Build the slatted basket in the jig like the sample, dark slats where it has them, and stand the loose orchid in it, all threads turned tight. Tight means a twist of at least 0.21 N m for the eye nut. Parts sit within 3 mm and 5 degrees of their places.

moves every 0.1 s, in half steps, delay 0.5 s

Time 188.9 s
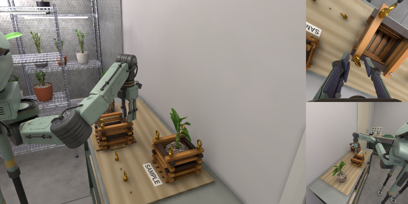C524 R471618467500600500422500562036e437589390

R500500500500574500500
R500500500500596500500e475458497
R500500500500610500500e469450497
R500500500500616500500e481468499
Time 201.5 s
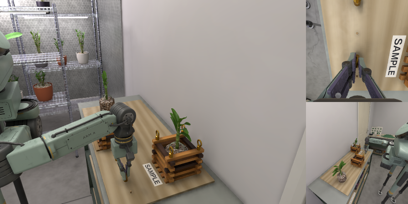C524 R474646406500600500592500539005e399598358

R452416589499418502500e534476523
R446424597499414502500e543480529
R443434600499414502500e549482533
R441438606501412503500e556482540
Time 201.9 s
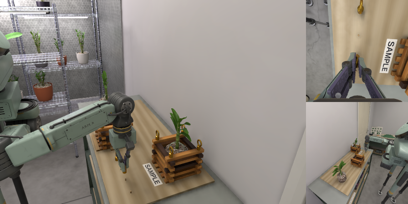C524 R473635409501600499587500549005e399593359

R441446606501414503500e562482547
R440452610501414503500e568484558
R439458612502414501500e571482567
R438466615502414501500e574482577
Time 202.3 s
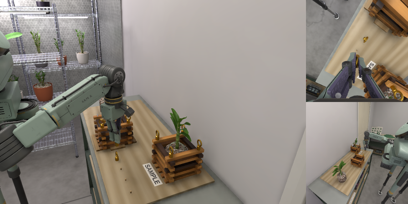C524 R463617426501600499548500588005e405587364

R436476615501414503500e575484586
R436492615499416502500e574490594
R444512603502432501500e562498585
R457532582502454501500e546506564
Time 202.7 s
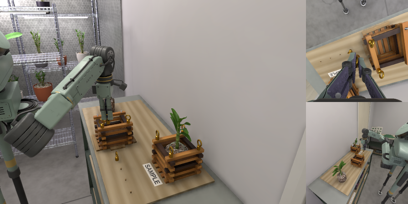C524 R451605448501600500489500599005e417583374

R474540548502480501500e526512533
R487538523e513514511
R497524507502500501500e506512500
R501510503e501506496
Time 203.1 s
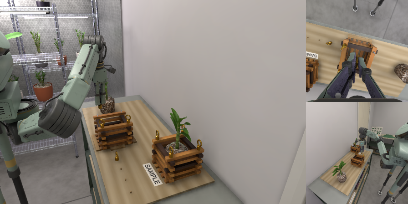C524 R438600471500600500434501575005e432580391

hold
hold
hold
R500510500
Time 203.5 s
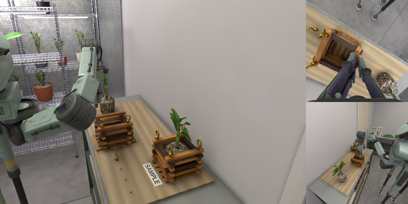C524 R432606483500600500420500560005e439581400

R499518502
R499526502
R499526502
R500524500
R500518500e500504496
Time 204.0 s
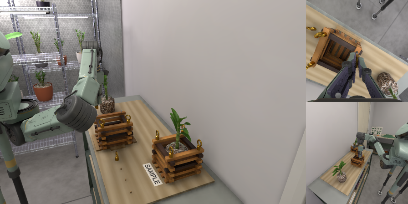C524 R432608483500600501420500560005e439582400

R500514500
R500510500
R500512500
R500512500500504500500
